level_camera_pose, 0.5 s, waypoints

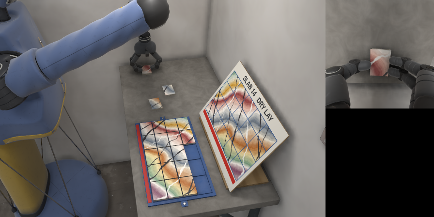R -100 961 1399, 0 100 0, -99 0 -13, 41, tips 0 -33 159, 15 31 160, -15 31 160. Base. Camera 1810, -1 66 75, 100 1 0
R475740600500600500401500487041t500500500i500500500m500500500 B500500500

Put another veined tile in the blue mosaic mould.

R478730591500600501401500486027t500508496i500494498m500493498
